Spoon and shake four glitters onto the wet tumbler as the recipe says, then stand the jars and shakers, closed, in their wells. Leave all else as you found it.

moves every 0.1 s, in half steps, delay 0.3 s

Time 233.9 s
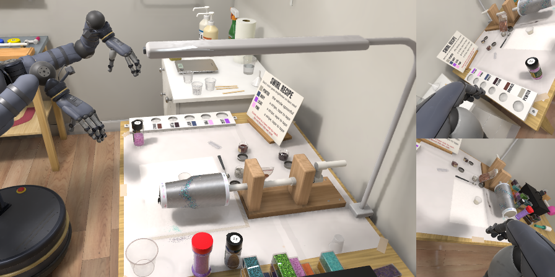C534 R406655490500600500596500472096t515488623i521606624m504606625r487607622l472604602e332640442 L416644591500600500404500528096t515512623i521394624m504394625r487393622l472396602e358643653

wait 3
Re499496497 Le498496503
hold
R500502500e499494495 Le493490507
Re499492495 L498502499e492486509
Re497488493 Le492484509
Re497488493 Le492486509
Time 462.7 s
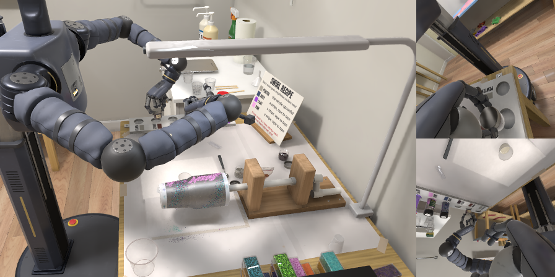C534 R497623499482484597447585504056t516511624i524582625m507582625r490541566l479539560e458612399 L450683580501600498583500555033t515478624i523430626m507431625r490457556l478459551e411611633

hold
L500498500
hold
hold
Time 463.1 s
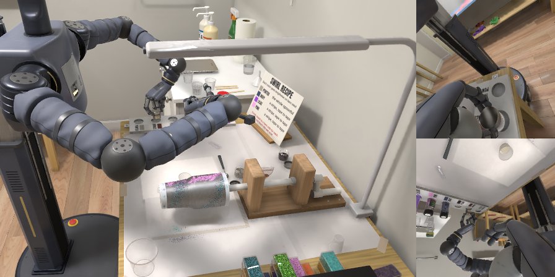C534 R497623499482484597447585504056t516511624i524582625m507582625r490541566l479539560e458612399 L450684580501600500583499555033t515478624i523430626m507431625r490457556l478459551e411611633

L500498500
hold
hold
hold
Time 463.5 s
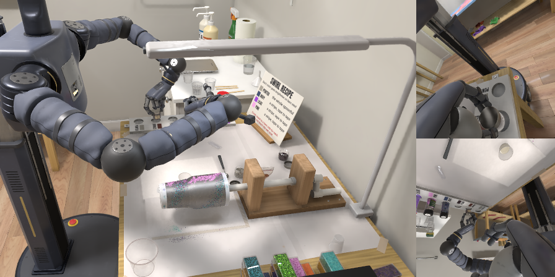C534 R497623499482484597447585504056t516511624i524582625m507582625r490541566l479539560e458612399 L449684581501600500583499555033t515478624i523430626m507431625r490457556l478459551e411611633

L500502500501500503500
L498506499502500508500
L499510497503500511500
L499512497502500508500
L498512499501500505500
L497510501500500504500
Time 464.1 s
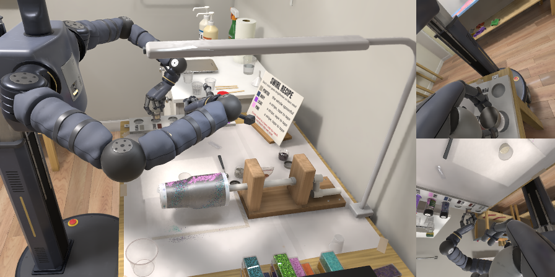C534 R497623499482484597447585504056t516511624i524582625m507582625r490541566l479539560e458612399 L449685580497600501583502555033t515478624i523430626m507431625r490457556l478459551e414612632

L499510502
L500512500
L501512498
L500510500
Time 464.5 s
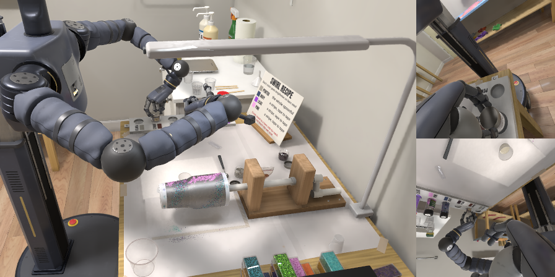C534 R497623499482484597447585504056t516511624i524582625m507582625r490541566l479539560e458612399 L449687580493600501583505555033t515478624i523430626m507431625r490457556l478459551e415613631

L500508500m499512497
L500506500
hold
hold
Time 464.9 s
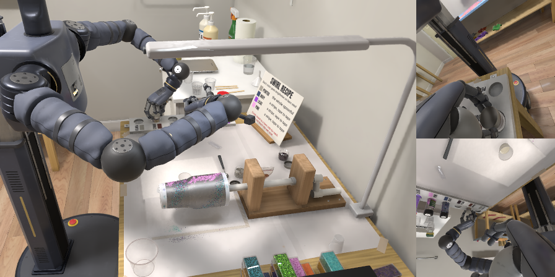C534 R497623499482484597447585504056t516511624i524582625m507582625r490541566l479539560e458612399 L449689580493600501583505555032t515478624i523430626m507431625r490457556l478459551e416614630

L500500500
hold
hold
hold
L500500500
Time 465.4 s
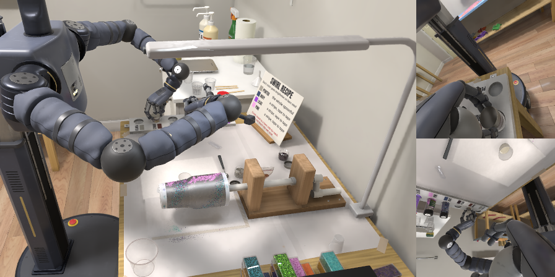C534 R497623499482484597447585504056t516511624i524582625m507582625r490541566l479539560e458612399 L449689580493600501583505555032t516478624i523430626m506431625r490457556l478459551e416614630

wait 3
Lt502472492i498516496m500511496
Lt501487497i499507498m500505498
Lt500501500i500499500m500499500
Lt500502500i500498500m500498500
Lt500503500i500498500m500497500
Lt500503500i500497500m500497500
Lt500508500i500492500m500491500r500501502l500501502
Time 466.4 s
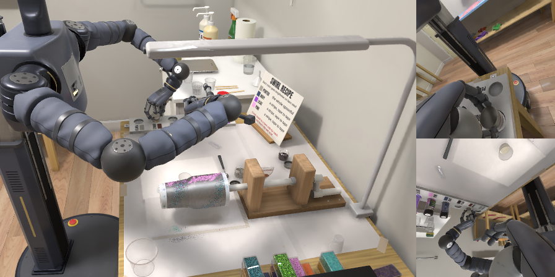C534 R497623499482484597447585504056t516511624i524582625m507582625r490541566l479539560e458612399 L449689580493600501583505555036t516480624i524427626m506429626r490457556l478459551e416614630

Lt500508500i500492500m500490500r500502506l500502505
Lr500501504
Lt500502500r501503504
Lr500502504l501500502
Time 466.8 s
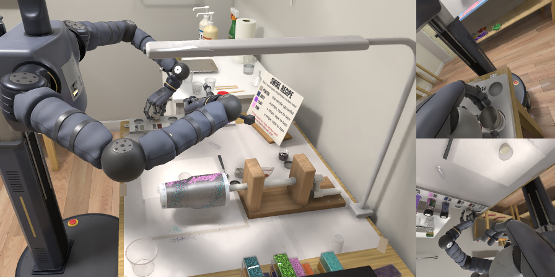C534 R497623499482484597447585504056t516511624i524582625m507582625r490541566l479539560e458612399 L449689580493600501583505555052t516487624i524420626m506421626r490458559l478460553e416614630

L500496500
L500488500r500500502l501500502
L499474502r500500502l500500502
L499462502r500499502
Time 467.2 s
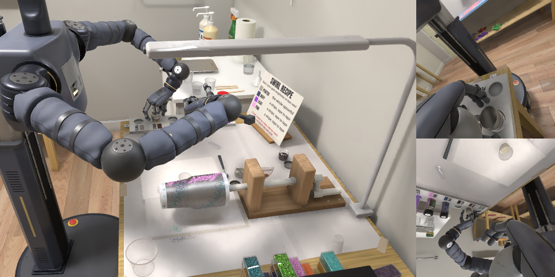C534 R497623499482484597447585504056t516511624i524582625m507582625r490541566l479539560e458612399 L449689580493600501583505555056t515489624i524418626m506417626r490461564l479461557e416614630

L500462500l500500502
L500472500
L501484498
L500494500
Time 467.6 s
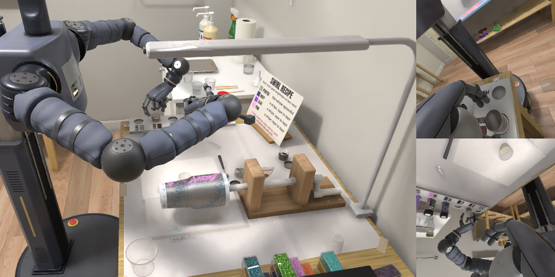C534 R497623499482484597447585504056t516511624i524582625m507582625r490541566l479539560e458612399 L449682580493600501583505555056t515489624i524418626m506417626r490460566l478461559e414612631

hold
hold
hold
hold
hold
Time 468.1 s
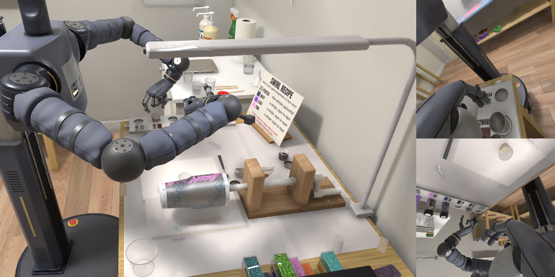C534 R497623499482484597447585504056t516511624i524582625m507582625r490541566l479539560e458612399 L449680580493600501583505555056t515489624i524418626m506417626r490460566l478461560e414611632

L498502499
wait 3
Rt499499500i499502500m500498500
Rt499493501i497508501m499485493
Rt500485501i495517501m498468476
Rt500481499i494517499m500467459
Rt500485497i494513497m502482463
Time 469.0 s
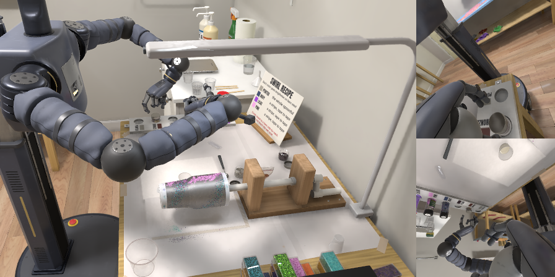C534 R497623499482484597447585504056t515511624i523584625m506581625r490541566l479539560e458612399 L449680580493600501583505555056t515489624i524418626m506417626r490460566l478461560e414611632

Rm501493479
Rt500496499
Rm500499495
hold
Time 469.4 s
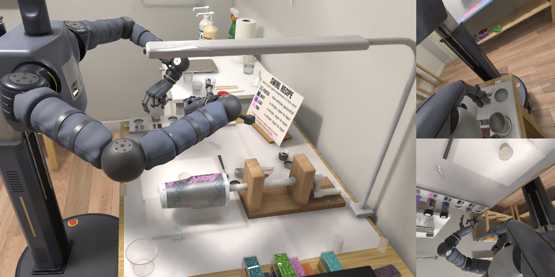C534 R497623499482484597447585504068t515490624i516603625m506545581r490541566l479539560e458612399 L449680580493600501583505555056t515489624i524418626m506417626r490460566l478461560e414611632

Rt500508501i500497501 L501500498
R501506498497500493500t500512502i500489502 L506498494501500498500
R506516494491498488500t500514501i500489502 L510496487500502496500
R511530490485496479500t500512500i500487500 L517492480499504490500
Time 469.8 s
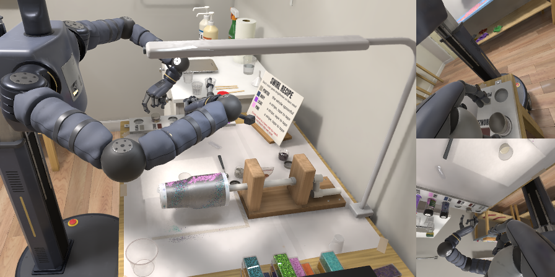C534 R497623499482484597447585504071t515488623i515606624m506544575r490541566l479539560e458612399 L449680580493600501583505555056t515489624i524418626m506417626r490460566l478461560e414611632

R515542488478496470500t500510500i500490500 L525490471499506486500
R516548486474496465500t500511500i500490500 L528490466499506483500
R517550484472496462500t500505500i500496500 L530488462499506483500
R517552484470494461500t500504500i500497500 L532488463499506483500
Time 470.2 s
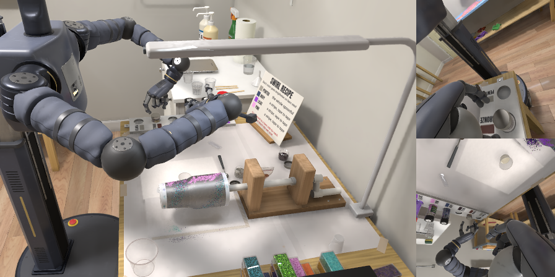C534 R498629498479495598458591496046t515505625i515590626m506544574r490541566l479539560e459610399 L452679577498600501584501554056t516489624i524418626m506417626r490460566l478461560e416611630

R517552487472494462500t500502500i500496500 L532488463499508483500
R517552487472496462500 L530488462497508482500
R516552486470496461500t500503500i500496500m500500499r500500499l500500499e499482497 L530490462497506482500
R516550486470494461500t500501500i500499500m501500500r500499500l500499500e502482501 L531490465499506483500
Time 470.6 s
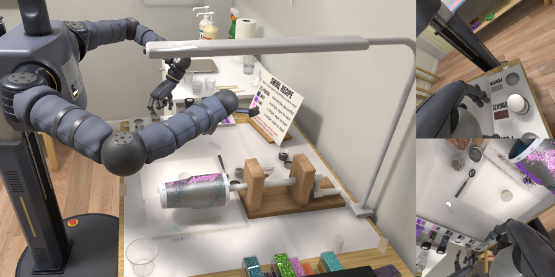C534 R502641495478522595486596475035t515513625i515583626m506544574r490541566l479539560e459606399 L459677569511599501586490549056t516489624i524418626m506417626r490460566l478461560e422611628

R515552488472496462500e502486501 L531488465499508483500
R515554488471498463500e504486505 L529488464499506483500
R516552486469498467500m499500500 L528490466498506485500e522494487
R517548487466504472500l500501500 L522492476498504487500
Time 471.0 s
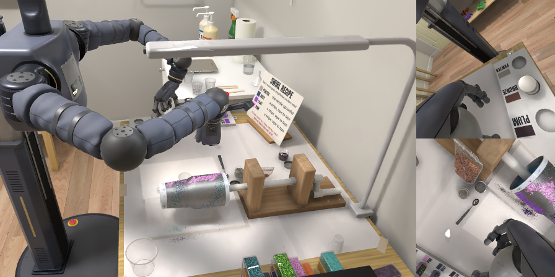C534 R506654491484548587515588455031t515515625i515579626m506544574r490540566l479539560e459603398 L467674561524597498587479545056t516489624i524418626m506417626r490460566l478461560e427611625

R522546487463510480500 L514496485501502491500
R524542487462516486500 L504500493
R527540486459522491500
R529540487458526493500
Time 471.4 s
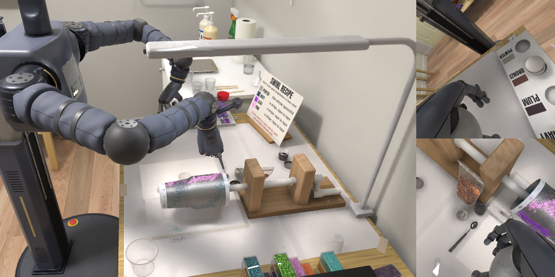C534 R510666488498569572533569435031t515515625i515579626m506544574r490540566l479539560e462601403 L473672554534594497586470542056t516489624i524418626m506417626r490460566l478461560e431610623

R528540489458526493500
R528542489458524493500 L500500500
R528542489459524494500
R526540488460524492500
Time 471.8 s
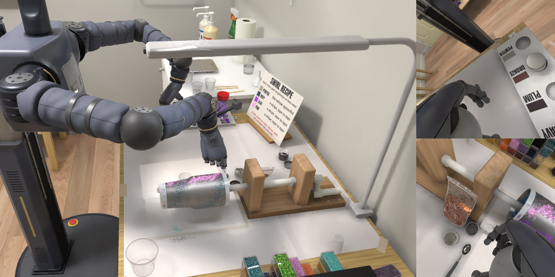C534 R518677483515589543522539411031t515515625i515579626m506544574r490540566l479539560e469601419 L473672554535594497586469541056t516489624i524418626m506417626r490460566l478461560e431610622

R525538490462522493500e509524592
R519530493471516494500
R512518496482510496500
R505510496491506499500
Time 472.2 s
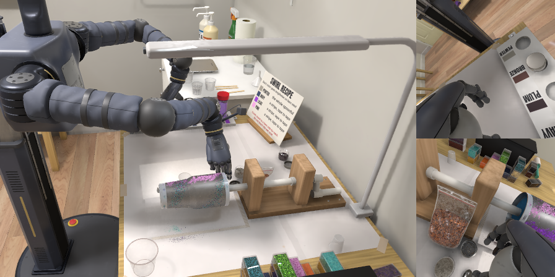C534 R524686480524596511507509401031t515515625i515579626m506544574r490540566l479539560e472606438 L473672553535594497586469541056t516489624i524418626m506417626r490460566l478461560e431611622

hold
hold
hold
R502504501
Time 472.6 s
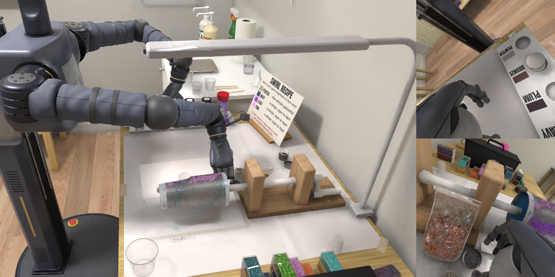C534 R526689478526596501501500400031t515515625i515579626m506544574r490540566l479539560e472609445 L473672554535594497586469541056t516489624i524418626m506417626r490460566l478461560e431611622

R504508500
R504516500500502500500
R504524500
R506526501499502502500
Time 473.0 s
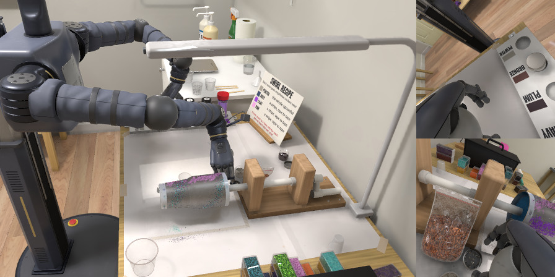C534 R526689479526597501502501400031t515515625i515579626m506544574r490540566l479539560e472609445 L473672554535594497586469541056t516489624i524418626m506417626r490460566l478461560e431611622

R506524501499504502500
R503520502
R503512502
hold
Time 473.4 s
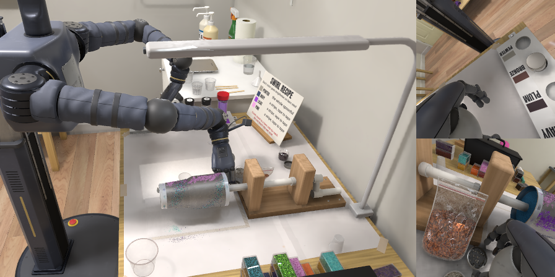C534 R528695479525597500499500400031t515515625i515579626m506544574r490540566l479539560e471614449 L473672554535594497586469541056t516489624i524418626m506417626r490460566l478461560e431611622

hold
R501504498499500502500t501504500i500495500
Rt501505500
Ri500494500
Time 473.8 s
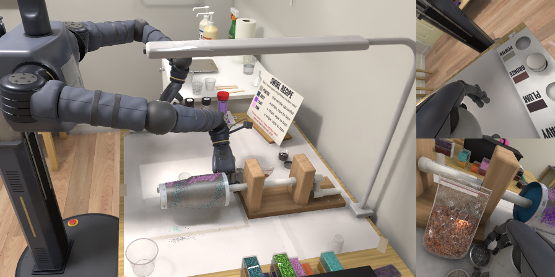C534 R528696479525597500499500400031t514515625i515579626m506544574r490540566l479539560e471615450 L473672554535594497586469541056t516489624i524418626m506417626r490460566l478461560e431611622

Rt501505500i500494500
R499504497t500505500i500494500
Ri500493500
Rt500506500i500493500
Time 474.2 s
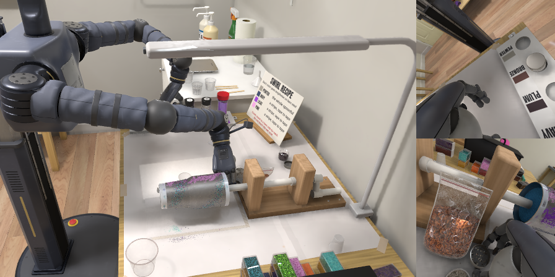C534 R528696479525597500499500400026t515517625i515573626m506543574r490540566l479539560e471615450 L473672554535594497586469541056t516489624i524418626m506417626r490460566l478461560e431611622

Rt500505499i500494499
Rt500513498i501487497m500500498r500501498l500500498
Rt501519496i502482495m501500497r500500497
Rt501521496i502481495m501500497r500500497l501500497
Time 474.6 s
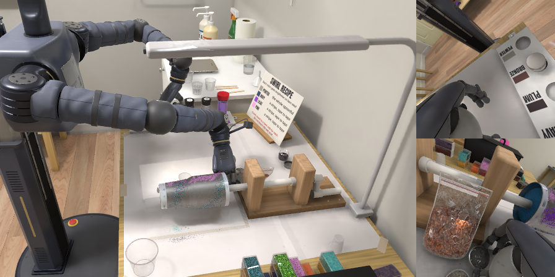C534 R528696479525597500499500400023t515517625i515569626m506543574r490540566l479539560e471615450 L473672554535594497586469541056t516489624i524418626m506417626r490460566l478461560e431611622

R499494497m500500497r500500497
R498482499m500500497r500500497l501501498
R500462500t501517497i503484496m500500497r500500497l500500498
R500448500t501512498i502488497m500500497r500500497l500500498e504460486
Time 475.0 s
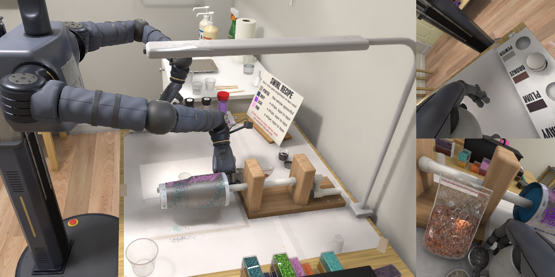C534 R528695479525597500499500400021t515519625i515568626m507544570r490540562l479539556e471615449 L473672554535594497586469541056t516489624i524418626m506417626r490460566l478461560e431611622

R500440500t500511498i501490497m500500497r500500497l500500498
R500444500m500500497r500501498l500501498
R500458500m500501498
R500472500r499501499l500501499
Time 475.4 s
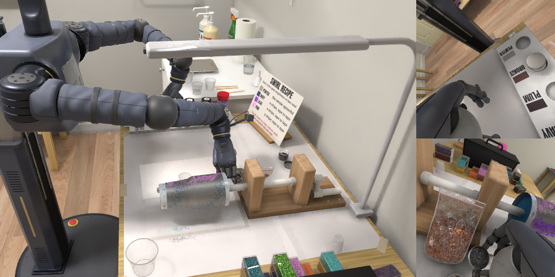C534 R528685479525597500499500400022t515519625i515568626m507544566r491540559l479540554e472608447 L473672554535594497586469541056t516489624i524418626m506417626r490460566l478461560e431610622

R500486500
hold
Rr500502500
hold
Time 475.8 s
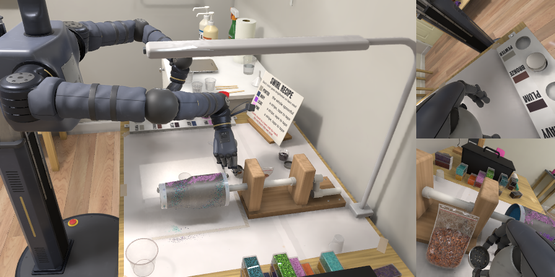C534 R528679479525597499499500400022t515519625i514568626m507545564r490541558l478541552e472604445 L473672554535594497586469541056t516489624i524418626m506417626r490460566l478461560e431610622

hold
hold
R501494503504496500500 L508494491496506495500
R501486505512490500500 L520486479493512489500
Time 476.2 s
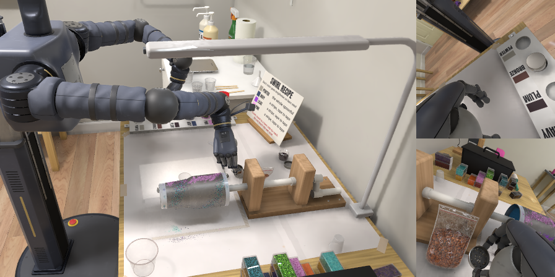C534 R528679479525597499499500400022t515519625i514568626m507545564r490543558l478541552e472604445 L473672554535594497586469541056t516489624i524418626m506417626r490460566l478461560e431610622

R501476510519482500500 L535476465488518481500
R503470514525476501500 L548468452483524473500
R504466516528472501500 L556464443481528470500
R503464518529470502500e494474445 L559464442480528467500
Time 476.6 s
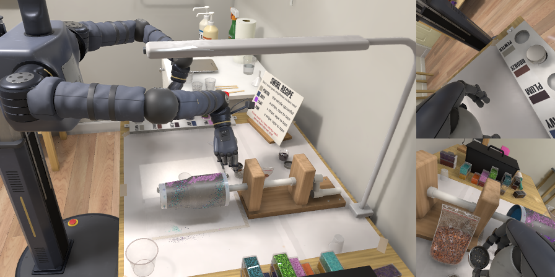C534 R528676481524597509507508401022t515519625i514568626m507545564r490543558l478541552e472601440 L478669549542590488586464536056t516489624i524418626m506417626r490460566l478461560e433610621

R505462519531470500500 L562462442479530466500
R505464519531470500500 L562462442479530466500
R505466519529470502500 L562464442480530467500
R506464520531470500500 L563464440480530467500
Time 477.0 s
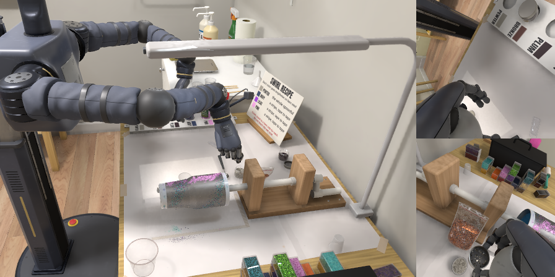C534 R529668486519592535528529408022t515519625i514568626m507545564r490543558l478541552e471596427 L491661535557574465582448524056t516489624i524418626m506417626r490460566l478461560e438611617

R506466520531470500500 L564464441480530467500
R506466520531470500500i502489498 L563466443479530466500
R505466522531470500500 L562464444479530466500
R505466519531470500500 L558466447480528467500
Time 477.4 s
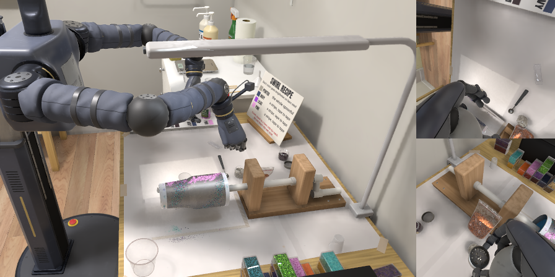C534 R530660491508581558547548426022t515519625i514568626m507545564r490543558l478541552e468597417 L506652521562552441572432515056t516489624i524418626m506417626r490460566l478461560e444613610

R502464513532470494500 L547470458479524469500
R499462509532472487500 L534474471477520469500
R495462504533474480500t501512498i501487497r500500499e475518452 L519478488477516469500
R492460502533476476500t501510499i501489498 L507480500477512472500
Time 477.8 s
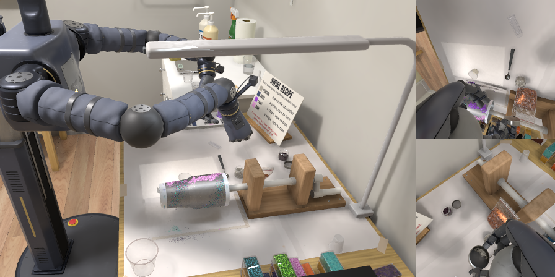C534 R530651496494565575562561452022t515519625i515568626m507545564r490543558l478541552e465600410 L518644509557527422556418513056t516489624i524418626m506417626r490460566l478461560e448617603

R491460499535476474500t501512498i502488497m500500499l500500499 L504482505476512474500
R492460498535476474500t501511499i502489498 L504482505476512474500
R495460497535476474500t501512498i502488497 L504484505475512475500
R494460499535476474500t501514498i502486497 L505482503475512475500
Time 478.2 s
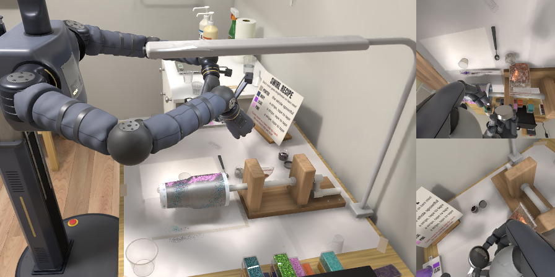C534 R528642497487547588579558481022t515519625i515568626m507545564r490543557l478541552e460605400 L521638507551500414540411523056t516489624i524418626m506417626r490460566l478461560e445625604

R493462500533478476500t501516497i502485496 L506482501476510474500
R496464500531480477500t501514497i502486496r500501499 L505482499478510475500
R497472498526484481500t501516497i502485496m500501499l500501499 L507484493481508481500
R498480499518488485500t501514498i502487497 L510484483487506487500
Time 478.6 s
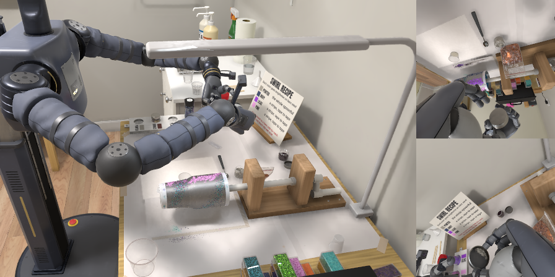C534 R527632497478526594590543509022t515519625i515568626m507545563r490543557l478541551e455616396 L522633508541475412525411537056t516489624i524418626m506417626r490460566l478461560e442633603

R497490501510492492500t500513498i501489497 L511484474
Rt500511499i501490498l501500501 L511486471
R499498502m500499501r500499501 L507490476498500499500
Rt501511498l501499501 L505492484t499495500i500504500m500505500
